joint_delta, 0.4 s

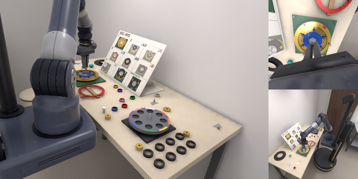R joints -54 46 74 1 60 120, 361 421 83, -1 0 -100, -92 -40 1, 8. Torso joints 488. Base. Camera -108 -571 468, 59 68 -43, 78 -62 9

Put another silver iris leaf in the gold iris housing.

R544504538494456409492 B500500500
